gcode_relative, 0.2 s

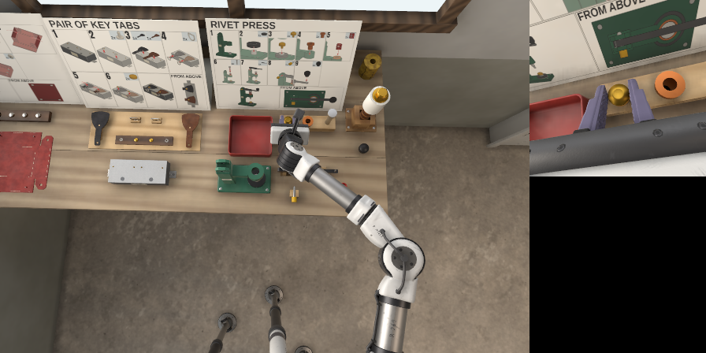R 459 751 48, 34 63 -70, 88 -48 -1, 28. Camera 230 450 1066, 8 16 -98, 89 -45 -1

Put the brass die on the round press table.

G91 G1 X0.0 Y0.0 Z0.0 A0.0 B0.0 C0.0 S0.0
